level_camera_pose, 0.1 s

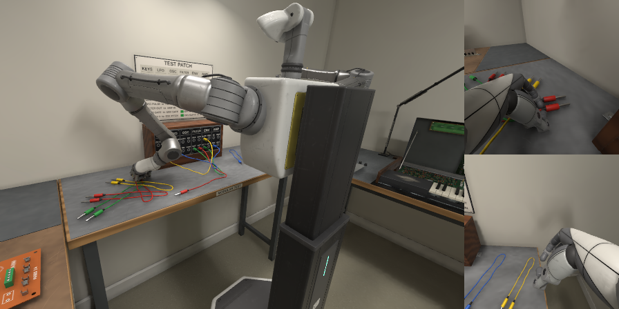R 251 117 1340, -25 97 -6, -22 0 98, 5, tips 17 35 122, 18 67 124, 7 46 80, -11 43 71. L -413 446 910, -32 85 43, 83 4 55, 0, tips 18 -40 122, 19 -62 124, 7 -47 80, -11 -43 71. Base. Camera 451, 2 32 95, 100 -6 0
R563529585475597494478500598005t500500500i500500500m500500500r500500500 L397611478468585543583504555000t500500500i500500500m500500500r500500500 B500500500

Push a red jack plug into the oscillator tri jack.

R563529585475597494478500598006m500501500r500501499 L398611478468585543584504555000t501495500i500506500
